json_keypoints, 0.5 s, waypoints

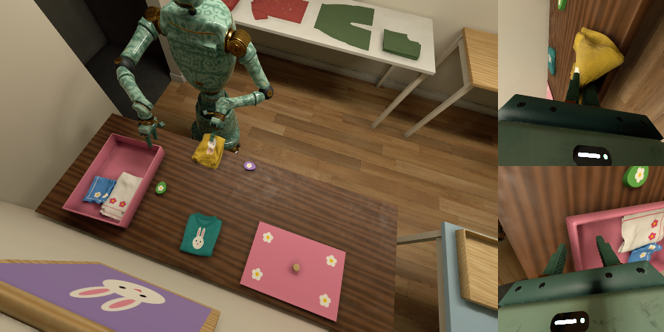R 634 -48 114, 34 6 -94, 92 18 34, 55. L 484 228 64, 89 0 -46, -46 -1 -89, 8. Base. Camera 1054 601 1124, -41 -10 -90, -33 94 5
{"right": {"points": [593.7, -55.3, 226.6, 599.4, -54.5, 101.0, 668.9, -40.8, 126.8]}, "left": {"points": [378.0, 227.8, 119.2, 477.9, 227.7, 51.2, 490.8, 227.8, 76.0]}, "base": [0.0, 0.0, 0.000]}

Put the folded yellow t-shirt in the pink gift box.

{"right": {"points": [504.3, -204.8, 294.1, 500.3, -207.4, 168.4, 572.8, -202.5, 188.6]}, "left": {"points": [440.9, 225.1, 225.8, 540.5, 225.2, 157.4, 553.4, 225.2, 181.8]}, "base": [0.2, 0.0, 0.000]}
